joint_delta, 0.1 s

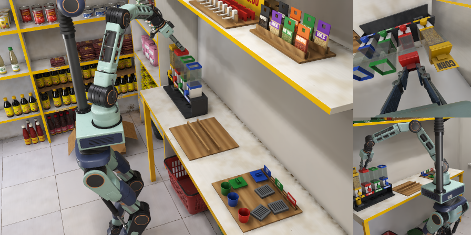R joints -49 26 6 83 -38 50 66, 513 446 342, 59 8 -81, -13 99 0, 27. Torso joints 370. Base. Camera 46 -1568 1226, 17 81 -56, 97 -23 -3

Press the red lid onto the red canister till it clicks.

R500501500501501498500490
